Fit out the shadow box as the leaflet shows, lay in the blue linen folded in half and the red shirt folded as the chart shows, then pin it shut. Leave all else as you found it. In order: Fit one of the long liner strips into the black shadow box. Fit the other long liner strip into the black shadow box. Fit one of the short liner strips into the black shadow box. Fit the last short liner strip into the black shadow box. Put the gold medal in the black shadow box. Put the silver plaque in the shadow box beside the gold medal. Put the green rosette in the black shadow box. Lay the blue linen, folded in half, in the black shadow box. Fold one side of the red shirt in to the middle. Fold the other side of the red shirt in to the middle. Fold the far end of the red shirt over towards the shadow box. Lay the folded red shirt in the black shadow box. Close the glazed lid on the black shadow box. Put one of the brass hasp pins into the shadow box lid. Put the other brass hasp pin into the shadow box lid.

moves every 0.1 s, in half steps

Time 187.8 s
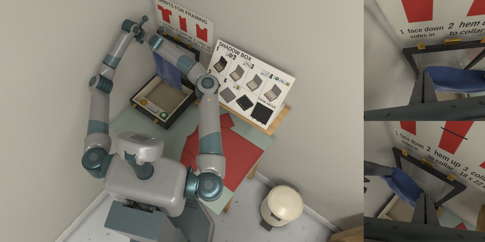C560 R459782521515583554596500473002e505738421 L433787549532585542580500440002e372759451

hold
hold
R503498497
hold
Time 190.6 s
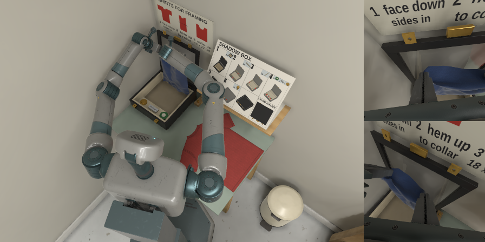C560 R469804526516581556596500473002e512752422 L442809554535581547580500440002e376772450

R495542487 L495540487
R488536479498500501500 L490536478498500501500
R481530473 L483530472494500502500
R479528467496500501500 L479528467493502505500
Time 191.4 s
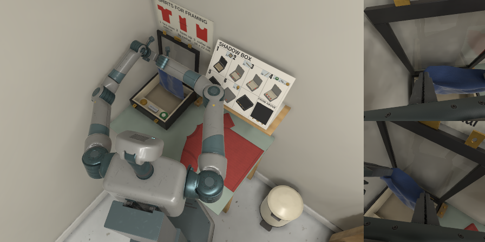C560 R462816518515583553596500473002e513758422 L435822546532585542580499440002e368780447

R479532467 L479530467492500507500
R478530470494500502500 L477530468490500508500
R480528471 L477528468489500506500
R488518479 L485518478493500505500
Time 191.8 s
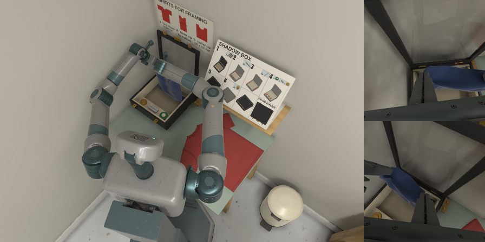C560 R458822513514585551596500473002e512761422 L431827541528588537580500440002e365782446

R495510487
L502500493
hold
hold
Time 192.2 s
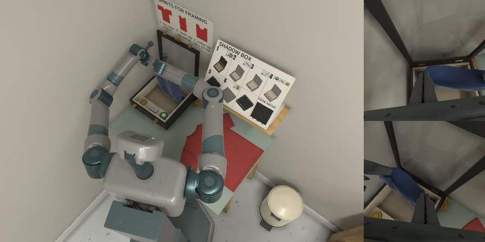C560 R458823513514585551596500473002e512762422 L431828540528589537580500440002e364783446

hold
hold
hold
hold
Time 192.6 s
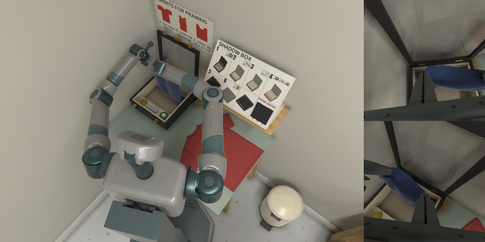C560 R458823513514585551596500473002e512762422 L431828540528589537580500440002e364783446

hold
hold
hold
hold
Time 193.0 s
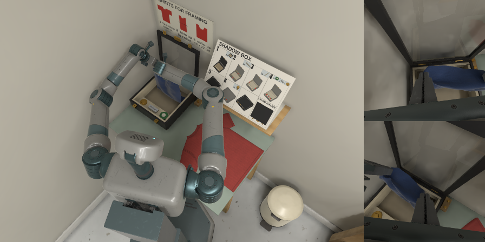C560 R458823513514585551596500473002e512762422 L431828540528589537580500440002e364783446

hold
hold
hold
hold
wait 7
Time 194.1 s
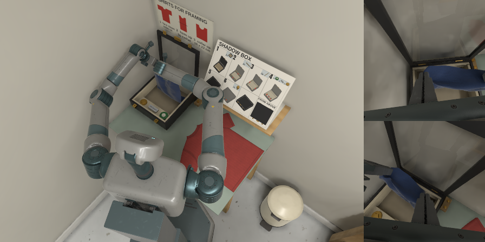C560 R458823513514585551596500473002e512762422 L431828540528589537580500440002e364783446

R494510485498502501500 L492510486499500503500
R484524476496502501500 L482524475495500504500
R477534468494500500500 L474536465492500507500
R476536466494500500500 L473538463489500506500
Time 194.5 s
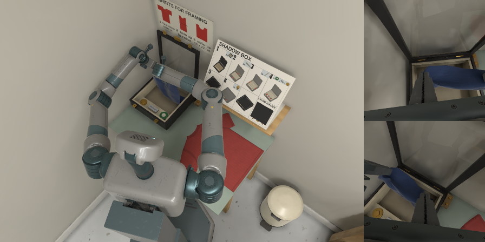C560 R455827509514586548596500473002e511764422 L427833536525591534580500440002e362785445

R476536466494500502500 L473538463490500508500
R476538466494500502500 L476538464490500508500
R476538466494500502500 L476538464490500508500e487510494
R476536466494500502500 L476536464489500506500
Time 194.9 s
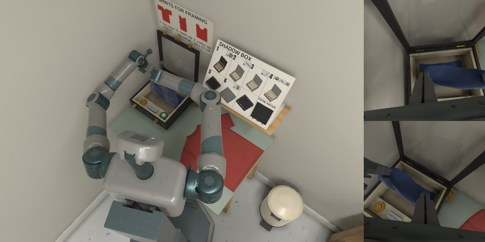C560 R450834504513588545596500473002e510767422 L423840531521593529580500440002e359787443

R476536466494500502500 L473536463489500506500
R476536466494500502500 L473536463491502505500
R476538466493500503500 L475536462492502507500
R478538465 L474538465490500508500
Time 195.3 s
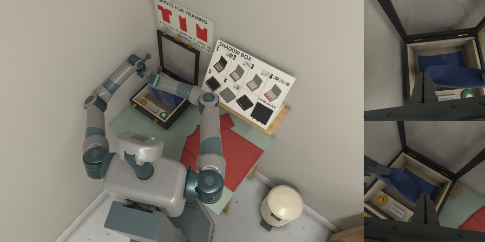C560 R446841499512590542596500473002e508772421 L418847525518596523580500440002e355790441

R479536467494500502500 L474536465490500508500
R479538467494502500500 L476536464490500508500
R478536470494502500500 L476536466492500507500
R482534475494500502500 L480536471492500507500
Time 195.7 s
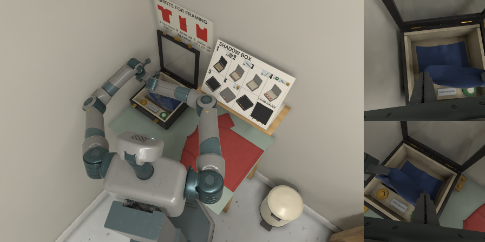C560 R442848494512591539596499473002e505775421 L413854519513597518580500440002e353792440

R496532491498500501500 L491532488496500501500
R514530510504502500500 L506528504503500497500
R527528526508502499500 L519524516509500495500
R532526535510502498500 L524522523511500494500
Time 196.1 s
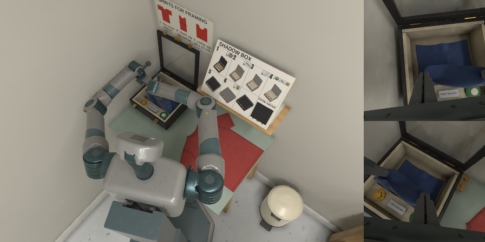C560 R444854496512591540596500472002e505779420 L414859520515597519580500440002e353795439

R533526537509502496500 L526520524511500494500
R533526537509502496500e495526493 L525520527511500494500
R532528533510502498500 L524524525511500494500
R532532533510502498500 L522528524511500494500
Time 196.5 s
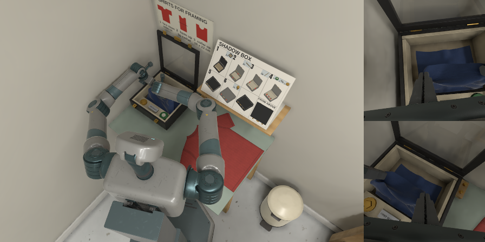C560 R449859503514588545596500471002e505782419 L418864525519595525580500440002e356798439

R529536532510500498500 L523530521511500494500
R528540528509500496500 L521532522511500494500
R525540527511500496500 L520532520510500492500
R525538527510500498500 L520534520510500492500
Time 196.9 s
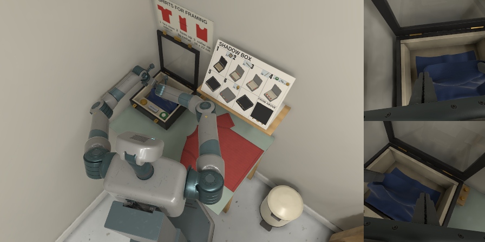C560 R454866508516585550596499471002e504786418 L422870530523593530580500440002e359801438

R525540527510500498500 L520534520511500494500
R526538524510500498500 L519532521509500495500
R519526516 L513522512507500497500
L508510503
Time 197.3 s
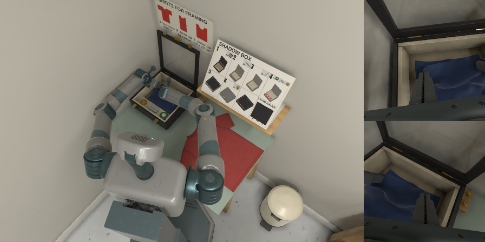C560 R458873513516583554596500471002e503791417 L425875533525591534580500440002e363805437

L502500499502500499500
hold
L501496497
hold
hold
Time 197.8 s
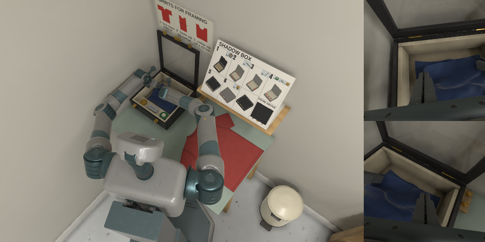C560 R458873513516582554596500471002e503791417 L425876533526590534580500440002e363805437

hold
R504508500502504499500 L504506500502500499500
R508518505504508499500 L508514505504500499500
R512528508506510498500 L510522509
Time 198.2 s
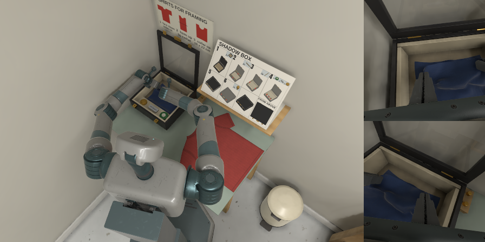C560 R458875514518582554595500469002e501792417 L426877534526590535580500440002e364806437

R513530512506510498500 L511522511504500499500
R515532511506510498500 L513522512504500499500
R512530510506510498500 L512522510504500499500
R514530508506510498500 L511522511504500499500
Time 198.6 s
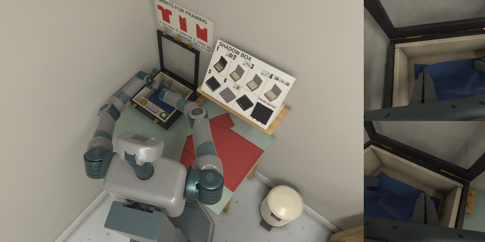C560 R460881516523580556593500463002e494796415 L427882537527589537580500440002e369807437

R510528505504508499500 L511522511
R510518503504506499500 L507516508
hold
hold
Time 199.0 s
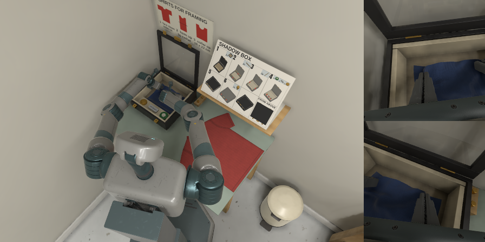C560 R462885517525579556592499460002e488798413 L429885538528589537580500440002e373808438

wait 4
L499496496
hold
hold
hold
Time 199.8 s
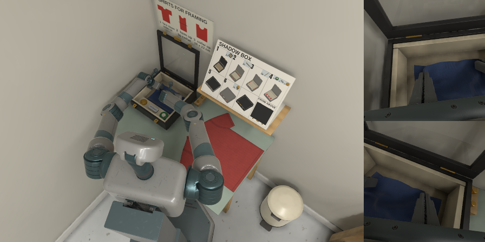C560 R462884517525579556592499460002e488798413 L428885538528589537580500440002e373808438

R506496493501500502510 L499498498500500500510
R509496490501500502518 L497498499500500500514
R514496491 L496496501
R515496490500500500510 L496494501500500500508
